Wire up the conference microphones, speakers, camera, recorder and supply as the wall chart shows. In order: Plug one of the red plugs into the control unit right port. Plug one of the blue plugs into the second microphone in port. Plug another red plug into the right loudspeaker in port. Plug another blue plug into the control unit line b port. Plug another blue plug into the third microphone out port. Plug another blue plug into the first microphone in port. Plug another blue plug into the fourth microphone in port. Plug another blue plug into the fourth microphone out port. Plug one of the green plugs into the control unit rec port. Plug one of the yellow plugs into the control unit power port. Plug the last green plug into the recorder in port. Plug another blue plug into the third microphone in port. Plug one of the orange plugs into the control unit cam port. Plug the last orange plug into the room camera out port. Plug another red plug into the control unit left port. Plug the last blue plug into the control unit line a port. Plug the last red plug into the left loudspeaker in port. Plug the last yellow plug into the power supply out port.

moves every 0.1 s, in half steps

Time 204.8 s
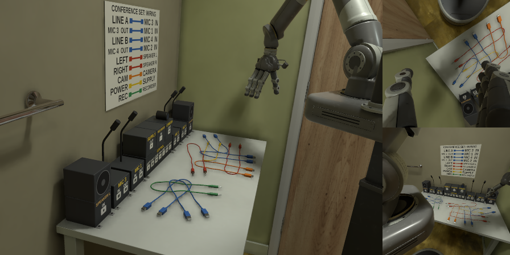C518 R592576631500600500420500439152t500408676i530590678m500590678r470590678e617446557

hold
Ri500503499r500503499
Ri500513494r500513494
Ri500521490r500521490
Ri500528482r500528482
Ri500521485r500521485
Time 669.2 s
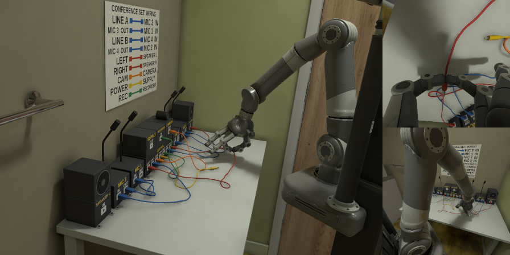C518 R553639589478597511407483466000t500485657i530613666m500509660r470613666e621506529

R494496497498460500500
R492496497500446502500i500501499r500501500
R491494495500436500500i500502499r500501499
R489494492500428500500i500502498r500502499
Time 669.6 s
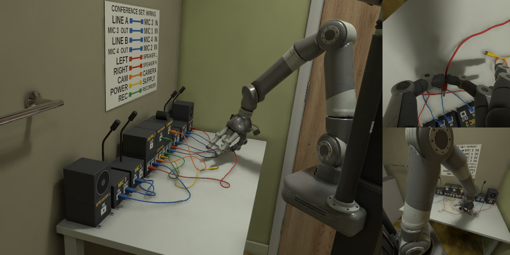C518 R551638588476597502428483433000t500485657i530614666m500509660r470614665e621507533

R487496492500426500500
R487496490500426500500i500501499r500502498
R486496484500428500500r500501499
R487494476500434500500
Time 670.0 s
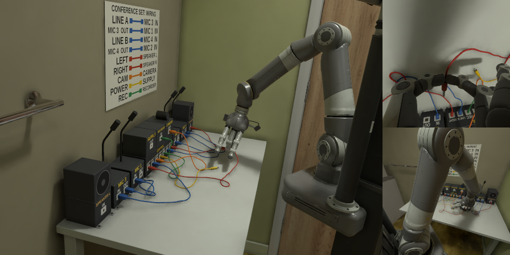C518 R548637585479597488475483405000t500485657i530616664m500509660r470615664e621509540

R489492464500442500500i500501499
R489490452498450500500
R489484436498460500500
R489482424500470500500
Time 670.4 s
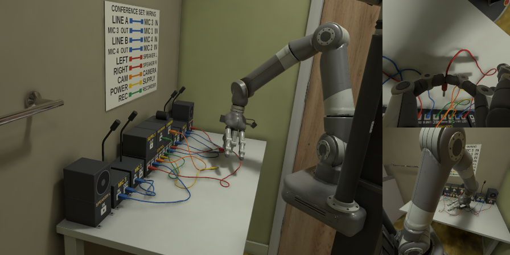C518 R546634574485597481514483403000t500485657i530617663m500509660r470617663e621509540

R491480414500478500500
R492480408500482500500
R492478406500482500500
R492478406500482500500i500499501
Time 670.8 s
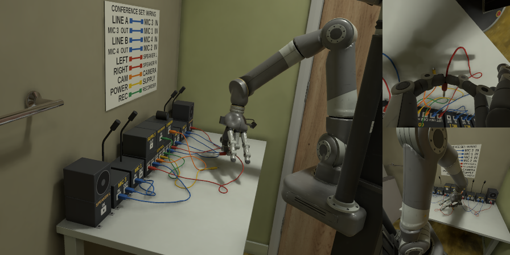C518 R544630554488597480530484406000t500485657i530617663m500509660r470617663e622505527

R489480409498484500500r500499501
R485482409498488500500
R479488412498492500500
R473492411498498500500
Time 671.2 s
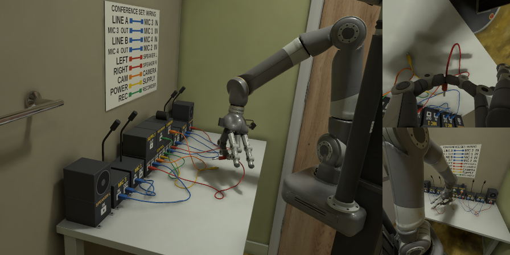C518 R540626533490597479539484409000t500485657i530616664m500509660r470616664e623504516

R464498416498506500500i500499501
R456500417500510500500
R452504418500512500500
R452506418498514502500
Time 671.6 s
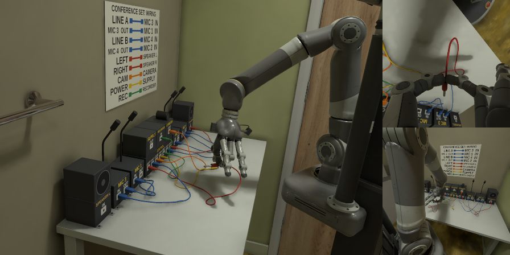C518 R531626514490597480532484407000t500485657i530615665m500509660r470616664e620504517

R450506418498516502500i500501499r500501499
R449506420500518502500
R447506419500518502500
R450504418500516502500i500501499
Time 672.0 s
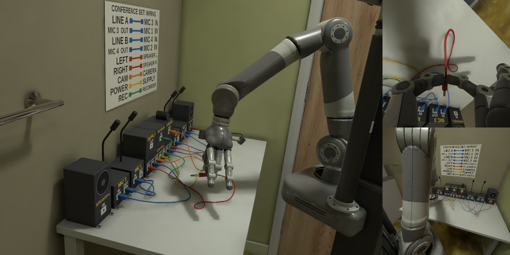C518 R520627496487597481520484403000t500485657i530616664m500509660r470616664e611507522

R450506418500516500500
R449506420500516500500
R447506421500516502500
R445506423500516502500
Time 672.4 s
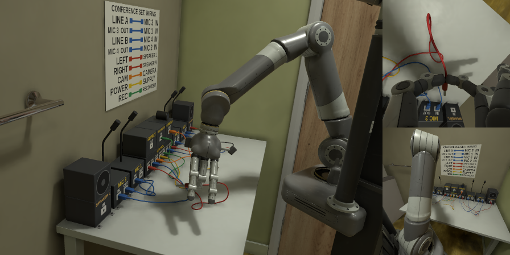C518 R508629478485597483507484402000t500485657i530617663m500509660r470617663e597511522

R440508430500518502500
R434512438500520502500
R429514445500520502500
R422514452500520502500
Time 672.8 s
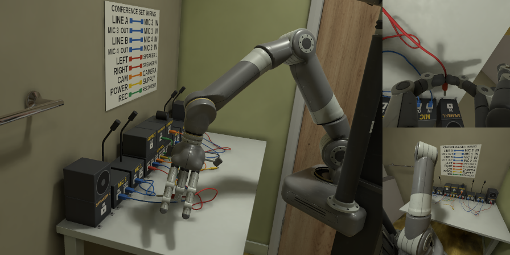C518 R493631463483598486493485401000t500485657i530617663m500509660r470617663e581518517

R417516459500520502500
R415518463500520502500
R418520469500518502500
R425522475500516502500
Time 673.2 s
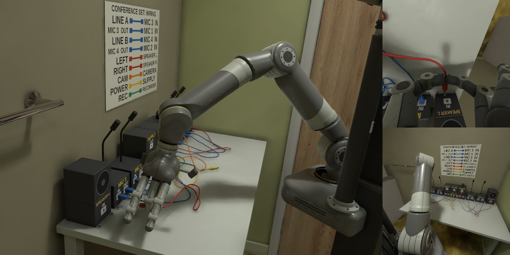C518 R475636455481598489478485404000t500485657i530617663m500509660r470617663e566530509

R436522482500514502500
R449522490500510502500
R464518497500506502500
R478512501
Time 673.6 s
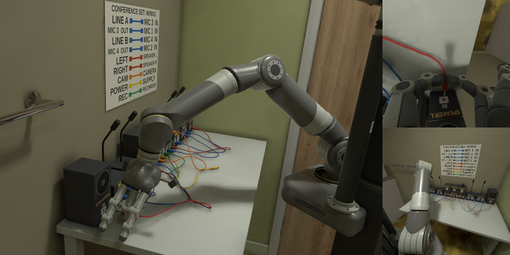C518 R463641452480598491470485406000t500485657i530617663m500509660r470617663e558539504

R488506502
R493504503i500499501r500499501
R498502502500500502500i500498501r500498501
Ri500498502r500498502
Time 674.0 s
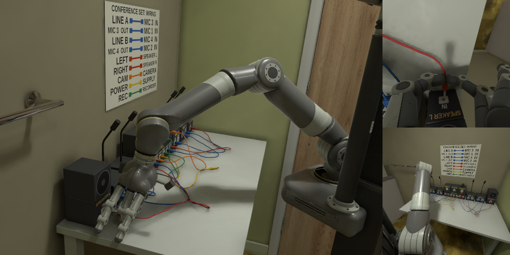C518 R461642452480597491470485406000t500485657i530616664m500509660r470616664e557540504

R502498500i500498502
hold
hold
R498500502i500501499
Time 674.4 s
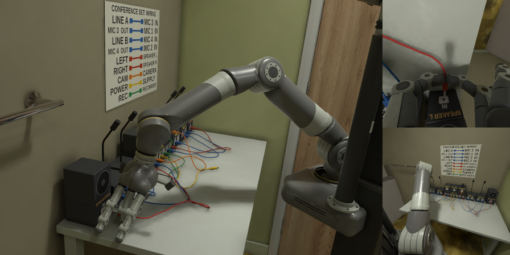C518 R462642452479597491470485406000t500485657i530614666m500509660r470615665e557540504

R493500503500502502500
R487500506i500501499
R485500506502502502500i500498501r500499500
R483502508501504504500i500496503r500498501
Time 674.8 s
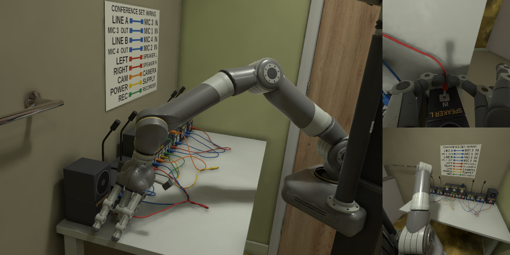C518 R459642453478597491469485406000t500485657i530615665m500509660r470614666e556541503

R483500506i500495503r500497502
R487500504i500494504r500494504
R490500502500500502500r500494504
R491500503503500509500i500495503
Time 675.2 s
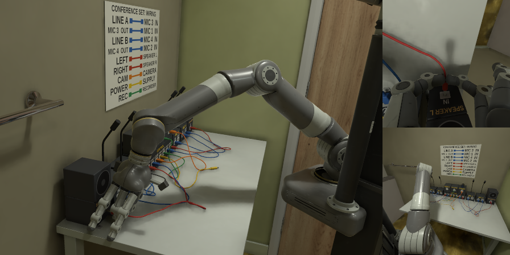C518 R456642454476597492469484406000t500485657i530609669m500509660r470609669e555543503

R491500503506500513500i500495502r500496502
R496498501506500517500i500496502r500496502
R496498501505500519500
R500498502504500513500
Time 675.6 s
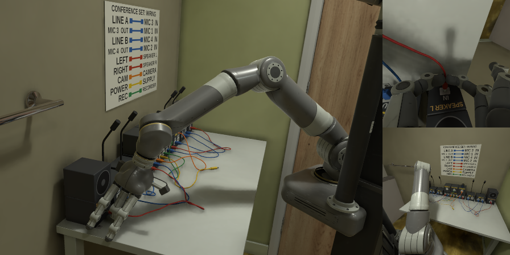C518 R454642454465593496470484406000t500485657i530604671m500509660r470604671e558539501

R500500500
Ri500498501m500494497r500497501
Ri500496502r500496502
Ri500495503r500495503
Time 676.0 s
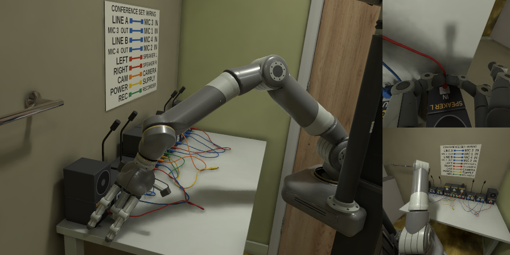C518 R454642454463593497470485406000t500485658i530602673m500508660r470601673e559538500

hold
Rt500505498i500499501m500492496r500499501
R496500501t500506497i500501499m500490495r500501499
R493500503i500504498m500489494r500504498
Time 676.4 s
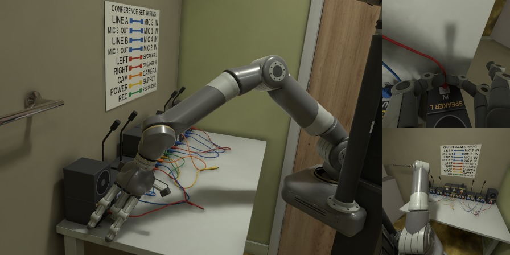C518 R454642454463593497470485406000t500485658i530600674m500508660r470600674e559538500

R487498504t500507496i500505497r500505497
R481498507t500508496i500506497m500488493r500506497
R477500507i500505497m500487492r500505497
R474498508i500505497r500505497
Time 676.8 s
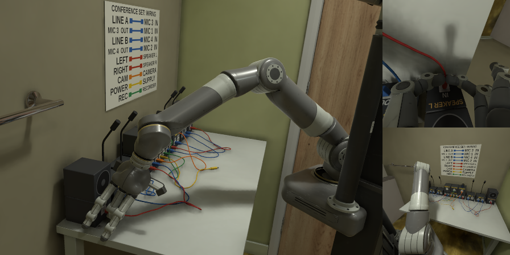C518 R451642455463593497470485406000t500485658i530606671m500508660r470606671e557540500

R472498512t500509495m500486491
R470496510t500510495m500485491
R470496510t500510495m500484490
R468496511501498504500
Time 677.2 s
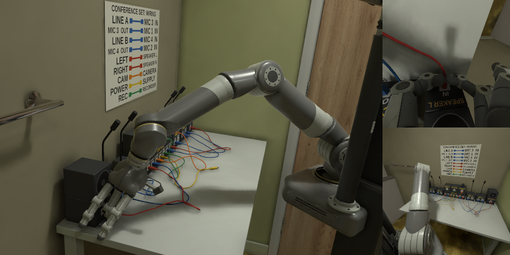C518 R449642456465593497470485406000t500485657i530608669m500507660r470608669e555542500

R466494511
Rt500512494i500499501m500483489r500499501
R466494513
Rt500513494i500498501m500482488r500498501
hold
R466494513t500514493i500498501m500481487r500498501
hold
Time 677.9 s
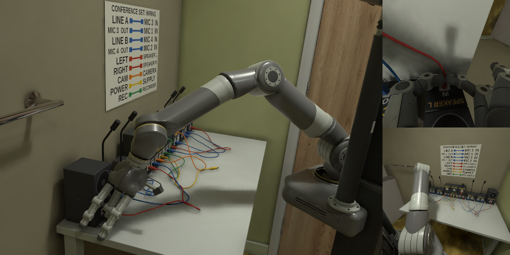C518 R449642456464593497470485406000t500485657i530606670m500507660r470606670e555542500

R468494513t500509495i500504498m500488491r500504498
R470494512t500500499i500513492m500502497r500513492
R474496510500498502500t500493501i500516489m500512500r500517488
R481494507t500492502i500514489m500514501r500513490
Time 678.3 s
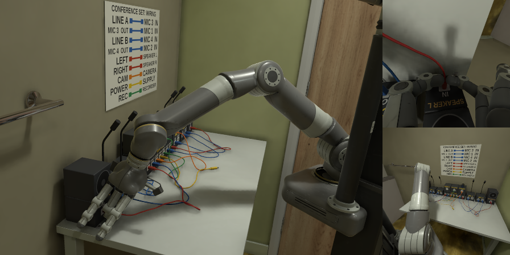C518 R449642455464593496470485406006t500483656i530619662m500512659r470619662e555542500

R487494508500500502500t500492502m500513502
R495496509t500492503m500506501r500504496
R499494508500500500500m500501500r500502498
R503492505500500498500t500494502
